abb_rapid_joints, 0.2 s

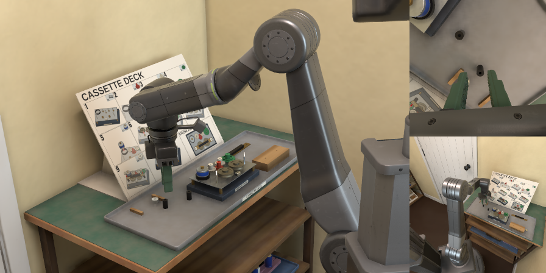R joints -59 27 83 0 70 -38, 360 370 869, 1 0 -100, -99 -12 0, 27. Torso joints 277. Base. Camera -882 353 1531, 91 -6 -40, -8 -100 -4
MoveAbsJ [-58.9,26.8,83.3,-0.3,69.8,-37.6], vmax, fine, tool0;
g_MoveTo 27.0;
Set_torso [276.9];
Set_base [0.0,0.0,0.0];

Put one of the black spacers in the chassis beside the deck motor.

MoveAbsJ [-59.6,27.7,82.6,0.1,70.0,-34.3], vmax, fine, tool0;
Set_base [-0.2,0.0,0.0];
